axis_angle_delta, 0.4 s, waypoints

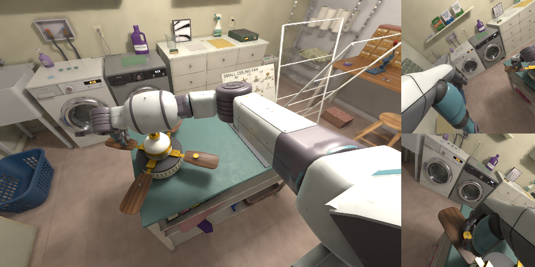R 758 100 121, 0 1 -100, 98 -18 0, 14, tips 20 40 152, 34 75 154, 9 73 153. L 454 476 559, 0 0 -100, -100 0 0, 119, tips 21 14 152, 30 -130 154, 6 -130 154. Base. Head -25 46. Camera 147 -35 688, 63 -29 -72, -42 -91 0

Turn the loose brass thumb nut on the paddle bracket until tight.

right position: 0.2 0.2 0.1; rotation: -0.02 0.01 -1.00 48.6; gripper: 0.0; thumb: 0.5 2.2 -0.8; index: -0.2 -1.1 -0.4; middle: -0.1 -0.9 -0.4
left position: 0.0 0.1 0.0; rotation: -0.68 0.73 0.11 0.2
base: 0.0 0.0 0.0
head: 0.1 0.0
